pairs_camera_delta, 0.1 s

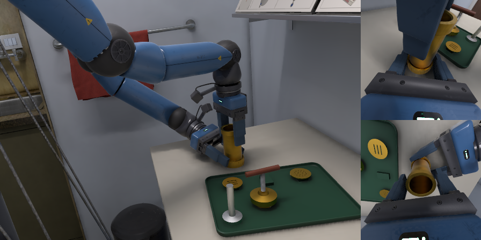R 142 44 858, 13 93 35, -39 -28 88, 67. L 147 102 883, 69 48 -54, -71 33 -62, 59. Base. Camera 1245, -13 -93 -35

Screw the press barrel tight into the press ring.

R: position x=+0 y=+0 z=+0 rotation rx=-3.5 ry=-25.5 rz=-9.6 | L: position x=+0 y=+1 z=+0 rotation rx=+0.3 ry=-0.1 rz=+0.0 grip=-10 | base forward=+0 left=+0 turn_left=+0.0
